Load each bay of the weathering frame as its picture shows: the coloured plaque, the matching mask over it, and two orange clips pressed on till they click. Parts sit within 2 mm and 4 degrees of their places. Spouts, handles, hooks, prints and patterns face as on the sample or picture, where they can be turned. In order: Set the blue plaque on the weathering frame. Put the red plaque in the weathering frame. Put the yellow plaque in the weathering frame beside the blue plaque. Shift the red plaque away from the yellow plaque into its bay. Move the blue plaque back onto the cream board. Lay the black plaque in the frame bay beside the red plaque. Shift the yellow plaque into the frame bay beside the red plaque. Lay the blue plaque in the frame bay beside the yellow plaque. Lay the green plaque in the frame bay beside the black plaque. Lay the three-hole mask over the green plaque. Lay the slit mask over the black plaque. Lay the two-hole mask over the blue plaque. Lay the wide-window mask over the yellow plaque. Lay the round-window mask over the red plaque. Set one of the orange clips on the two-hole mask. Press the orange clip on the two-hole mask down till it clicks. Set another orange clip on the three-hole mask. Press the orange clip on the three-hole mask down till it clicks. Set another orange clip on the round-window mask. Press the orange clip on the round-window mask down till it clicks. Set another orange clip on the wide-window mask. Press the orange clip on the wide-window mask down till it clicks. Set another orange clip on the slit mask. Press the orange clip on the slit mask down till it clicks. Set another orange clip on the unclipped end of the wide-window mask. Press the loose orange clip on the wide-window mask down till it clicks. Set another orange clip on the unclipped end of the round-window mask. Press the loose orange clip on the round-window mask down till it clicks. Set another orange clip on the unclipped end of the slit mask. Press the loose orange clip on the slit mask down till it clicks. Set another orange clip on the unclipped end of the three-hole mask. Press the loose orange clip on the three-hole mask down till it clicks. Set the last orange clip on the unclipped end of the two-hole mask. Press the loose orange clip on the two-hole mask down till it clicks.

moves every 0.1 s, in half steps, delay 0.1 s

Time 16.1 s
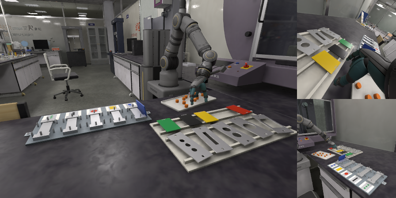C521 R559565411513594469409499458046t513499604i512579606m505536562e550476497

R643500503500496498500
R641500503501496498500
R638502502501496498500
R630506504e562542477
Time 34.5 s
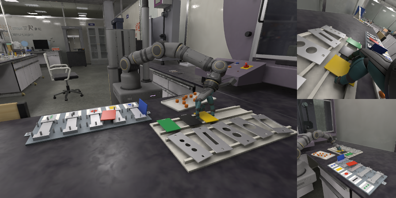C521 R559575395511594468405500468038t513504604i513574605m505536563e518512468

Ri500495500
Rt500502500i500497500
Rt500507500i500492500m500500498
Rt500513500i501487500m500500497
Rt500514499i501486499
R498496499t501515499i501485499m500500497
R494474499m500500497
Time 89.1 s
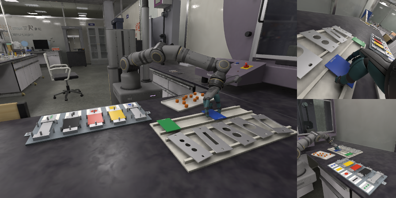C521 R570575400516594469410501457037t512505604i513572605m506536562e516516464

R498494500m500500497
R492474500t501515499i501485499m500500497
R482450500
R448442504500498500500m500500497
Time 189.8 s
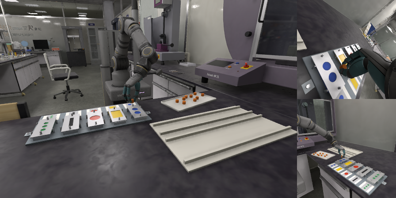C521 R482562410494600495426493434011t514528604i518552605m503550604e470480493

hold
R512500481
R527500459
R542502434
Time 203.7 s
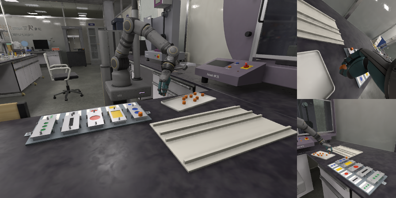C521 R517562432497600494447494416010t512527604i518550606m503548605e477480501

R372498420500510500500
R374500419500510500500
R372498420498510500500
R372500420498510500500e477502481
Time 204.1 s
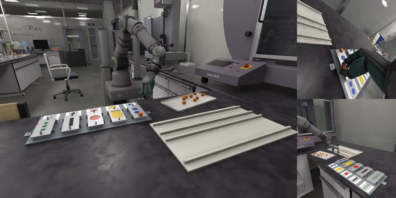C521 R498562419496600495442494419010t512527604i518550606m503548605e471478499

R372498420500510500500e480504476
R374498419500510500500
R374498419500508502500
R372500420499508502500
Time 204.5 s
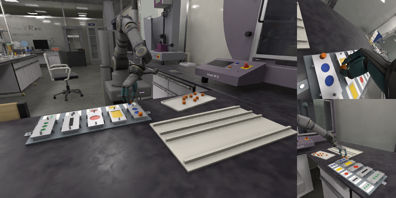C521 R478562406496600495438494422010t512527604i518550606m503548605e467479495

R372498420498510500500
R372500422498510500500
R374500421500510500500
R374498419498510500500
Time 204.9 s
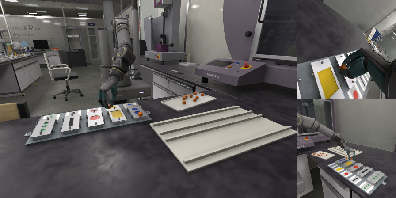C521 R458562394495600495434493425010t512527604i518550606m503548605e463482488

R372498420498510500500
R372498420498510500500
R372500422500508500500e453560439
R374500421500508500500e444570437
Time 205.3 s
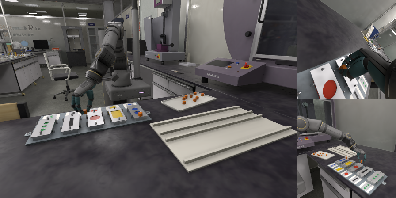C521 R438562381495600495430493429010t512527604i518550606m503548605e456488479

R375502423498508500500e436580439
R379504422498508500500t503513496i499489496m501498499e428600439
R392510433498508500500e436608445
R416516450
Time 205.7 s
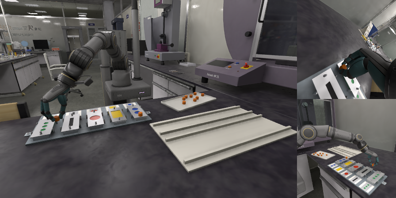C521 R419562369495600496427493432010t513527604i519550606m504548605e447500469

R443518468498506500500
R469520483
R486516493
R497510497
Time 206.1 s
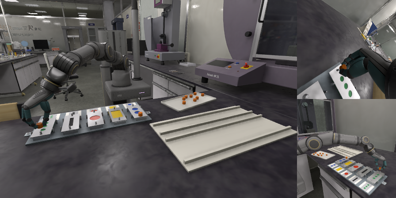C521 R410566364495600496425493434010t513527604i519550606m504549605e441514463

hold
hold
hold
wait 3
R502498501
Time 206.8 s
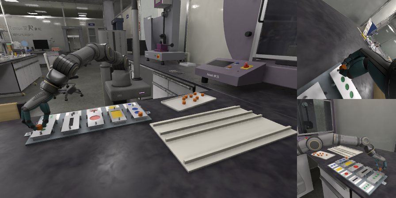C521 R409567363494600495425493434010t513527604i519550606m504549605e441515462

hold
hold
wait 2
R498506500498500499500
R497512503495500497500
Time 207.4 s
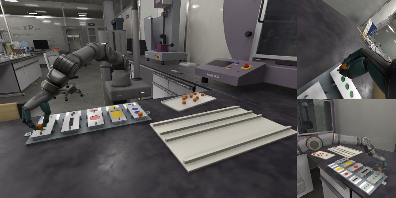C521 R410566363494600495425493434010t513527604i519550606m504549605e441515462

R497514503
R499516502
R500516500
R500518500t504513496i498489496
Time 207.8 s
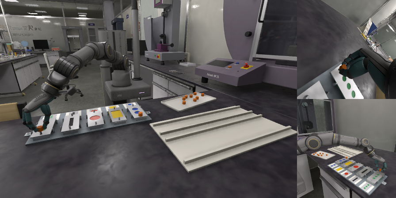C521 R409568364496600493425492434010t513527604i519550606m504549605e440513463

R500514500
hold
hold
hold
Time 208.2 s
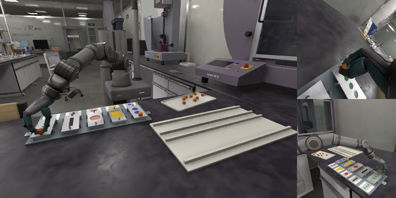C521 R409571364496600493425492434010t515527604i517551606m504548605e440514463

hold
Rt500507498i500494498m500499500
Rt499500500i500499500m500500501
Rt500499500i500501500m500501500
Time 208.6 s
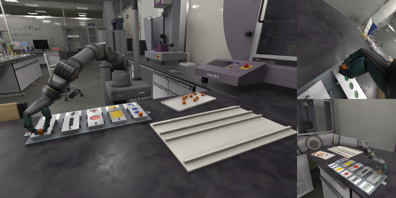C521 R409571364496600493425492434010t515527604i517551606m504548605e440514463

Rt500498500i500501500m500502500
Rt501498500i500502500m500502499
Rt501497500i500502500m500503500
Rt500495500i500506499m500508500
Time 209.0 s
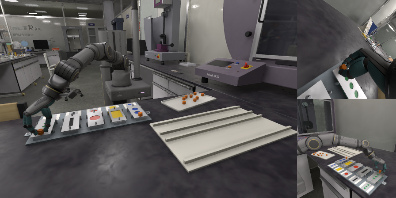C521 R409571364496600493425492434014t515525604i517553606m504550605e440514463

Rt498497500i500505499
Rt498498500
Ri500501500
R500492500
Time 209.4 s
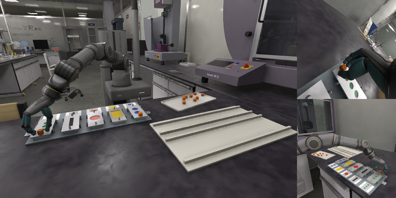C521 R409571364496600493425492434024t514521604i517558605m504557605e440514463

R502476500
R512470505
R525478517504498501500
R530490522
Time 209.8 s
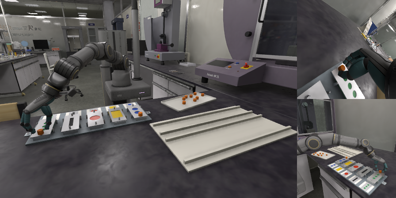C521 R410568364496600493425492434025t513521605i517558605m504558605e440513463

R522500515t499500500
R510508508
R502516501
R500520500
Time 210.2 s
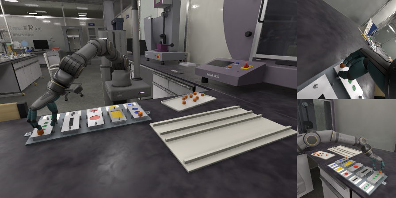C521 R413568366495600495426493433025t513521605i517558605m504558605e442509465

R500522500
R500524502m499501501
R499524502i501501500
R500516502
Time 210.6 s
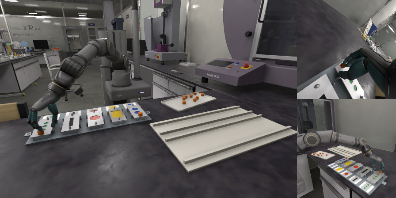C521 R413569366495600494426492433024t513521605i517557605m504557604e442509465

R500500502i501501501
R492492494
R479492482
R472496478m500502501
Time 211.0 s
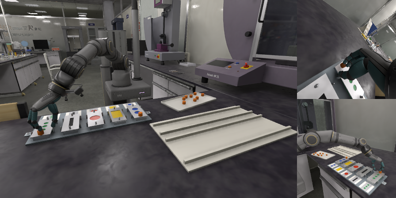C521 R413568366495600495426493433025t513521605i518558605m503558605e442509465

R478502485m501500500
R488510493
R496520499
R500522500m500499500
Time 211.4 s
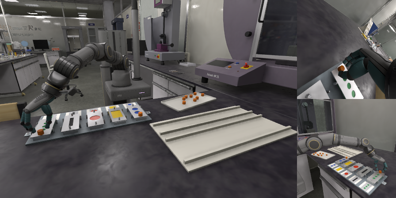C521 R410569364495600495426493433025t513521605i518559606m504559606e440515463

R500516500
hold
hold
hold
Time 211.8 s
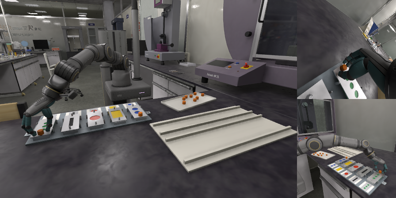C521 R410571364495600495426493433025t513521605i518559606m504558606e440516462

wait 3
Rt500501500i500497500m500498500
Rt500505500i500493500m500494500
hold
Rt500505500i500493500m500494500
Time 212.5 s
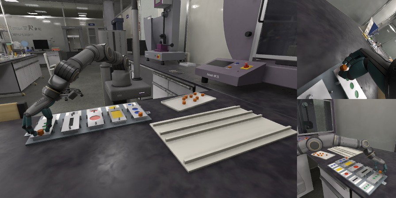C521 R410571363495600495426493433019t513523605i518555606m504555606e440516462

Rt500505500m500496499
Rt500503500i499497499m500499499
Rt500504499i499494498m500498499
Rt501510496i499490496m500496498
Rt502515494i499487495m500494497
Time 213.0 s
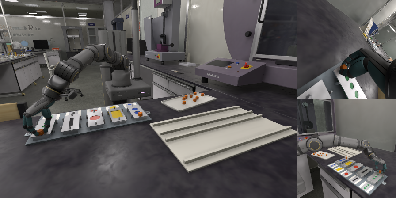C521 R410572363495600495426493433011t513528604i518551606m504551605e440516462

R500496500m500495498
R500492500i499487495m500494498
hold
Rt502514495m500495498
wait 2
Rt501510497i500492497m500497499
Rt500502500i500498500m500499500
Rt500499500i500501500m500501500
Rt500499500i500502500m500502500
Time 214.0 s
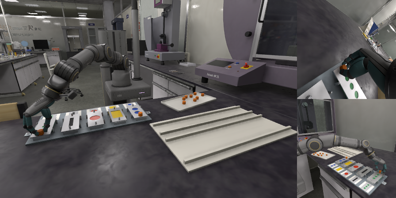C521 R410571363495600495426493433012t512526604i518551606m503550605e440516462

Rt500499499i500502499m500502499
Rt500498500i500502500m500502500
Rt501494500i500507500m500507500
Ri500506500
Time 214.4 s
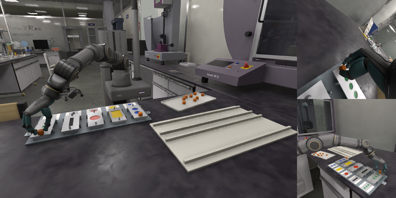C521 R410571363495600495426493433016t512525604i518554606m503553605e440516462

hold
Ri500501500
R503492503
R512470507
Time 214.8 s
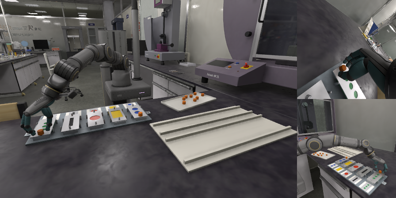C521 R410571363495600495426493433027t513520604i518559606m503559605e440516462

R530450515
R564450534500496500500
R595460553500494500500e547394549
R617476567500490500500e557392556
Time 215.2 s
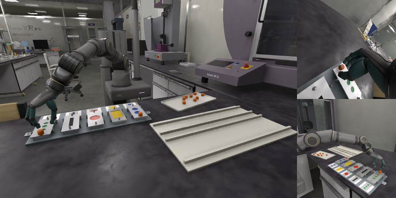C521 R415564366495600495426493433027t513520604i518559606m503559605e441509465

R625488575502490500500
R627496577502490500500
R629500576502492500500
R631500576502492500500
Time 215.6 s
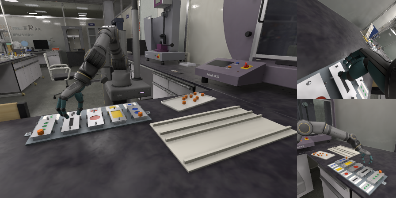C521 R435562377495600494430493429027t513520604i518559606m503559605e450493474

R631500576502490500500
R631500576502490500500
R629500576502490500500
R631500576500490500500
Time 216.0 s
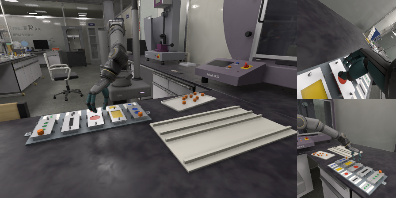C521 R456562389496600495434493425027t513520604i518559606m503559605e457485482

R629500574500490500500
R631500574500490500500e540484538
R631500574502492500500
R631500574502490500500
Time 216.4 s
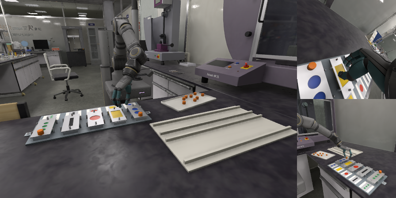C521 R476562401496600494438493422027t513520604i518559606m503559605e463481489

R629500574502490500500
R629500574500490500500
R629500574500490500500
R629500574500490500500
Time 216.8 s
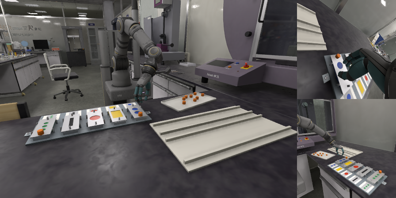C521 R497562413496600494442493419027t513520604i518559606m503559605e469480493

R629500574500490500500
R631500574502490500500
R631500574502492500500
R631500574502492500500
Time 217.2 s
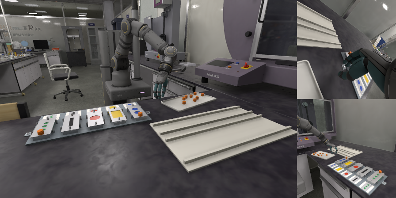C521 R518562424496600494447493416027t513520604i518559606m503559605e475482494

R628502572500490500500
R624510571500490500500
R612520564500490500500
R583532548e555538505
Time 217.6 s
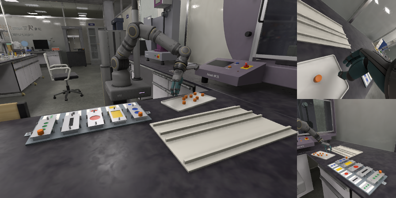C521 R538563436496600494451493413027t513520604i518559606m503559605e484487495

R553538531
R527536516
R510526506
R502516501
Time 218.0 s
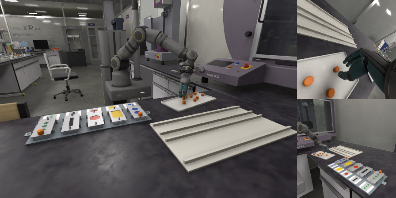C521 R547569441496600494453493412027t513520604i518559606m503559605e491492495

hold
hold
R498500499
hold
hold
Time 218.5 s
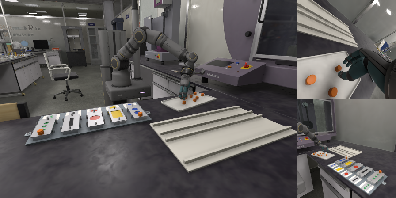C521 R547570441496600494453493412027t513520604i518559606m503559605e492493495

hold
hold
R498498499
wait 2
R496514493
R497528488
R497536488500502500500
R498532492
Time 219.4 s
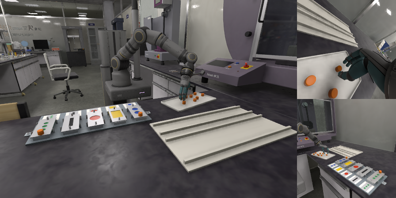C521 R547572440497600494453493412027t513520604i518559606m503559605e493494494

hold
R498510500
R498504500
hold
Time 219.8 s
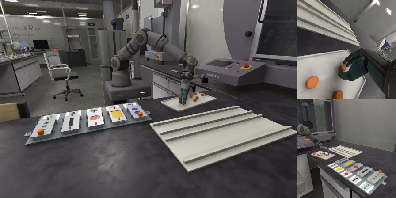C521 R547576439496600494452493413027t513520604i518559606m503559605e494496493

hold
hold
Rt500502500i500496500m500497500
Rt500508500i500494500m500495500
Rt500510500i500494500m500495500
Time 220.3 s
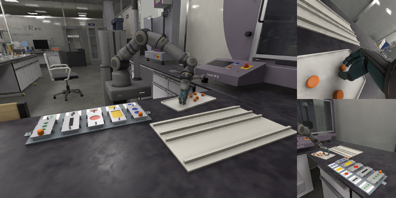C521 R547576439496600494452493413025t513520604i518557606m503558605e494496493

Rt500504500i500494500m500495500
Rt500503500i500495500m500495500
Ri500496498m500499499
Rt501507498i499495498m500499499
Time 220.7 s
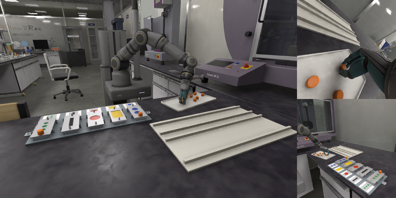C521 R547576439496600494452493413014t512526605i518552606m503551605e494496493

Rt502512496i499493497m501499498
R500494498
R498472499t502512496i500491497m500497499
R493446496t502508498i500492498m500499501
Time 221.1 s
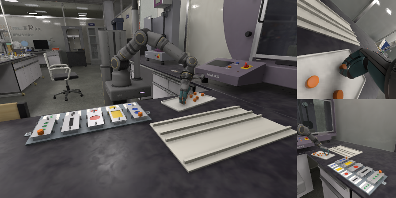C521 R547576439496600494452493413011t512528604i518552605m504550604e494496493

R469426481500502500500t501507499
R440424463500506500500t502507498m500499500
R410440443500510500500t502505499i499494498m500500499
R391462431500512500500t502504499m500501500
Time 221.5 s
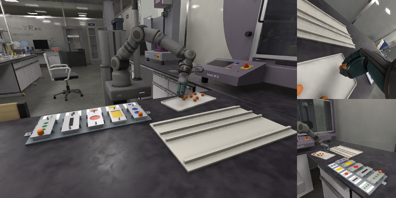C521 R542566436497600494451493413011t512528604i518552606m504550605e490491494

R381480426500514500500t502505498
R377490424500514500500t502505499i500495499
R377496424500512500500
R375498425500512500500
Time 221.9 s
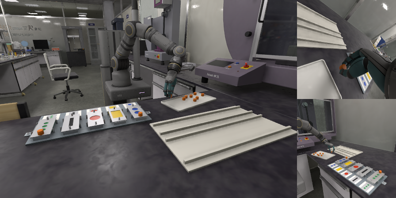C521 R524562425496600494445493417012t512527604i518552606m504551605e481485493

R375500423500512500500
R375498423500514500500
R375500423500514500500e470496485
R377498424500512500500
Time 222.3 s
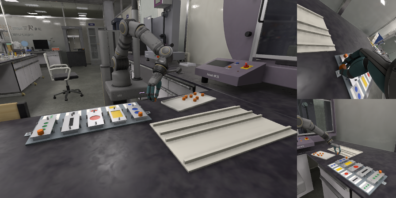C521 R504562413496600494439493421012t513527604i518552606m504551605e473483491

R377498424500512500500
R377498424500512500500
R377500423500512500500
R377500424498512500500
